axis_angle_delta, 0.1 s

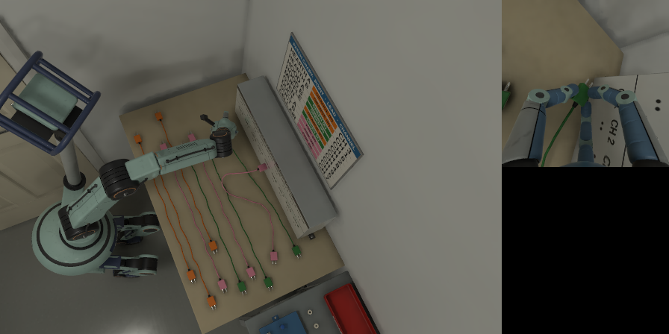R 535 372 81, 8 70 -71, 91 24 34, 20, tips 0 -20 146, 11 7 143, -18 12 146. Base. Camera 496 -347 1478, 9 35 -93, 100 -4 8

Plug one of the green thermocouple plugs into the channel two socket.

position: 0.1 -0.4 0.6; rotation: -0.06 0.00 -1.00 9.0; gripper: 0.5; thumb: 0.0 0.8 -0.3; index: -0.1 -0.1 -0.1; middle: 0.6 -0.8 -0.3
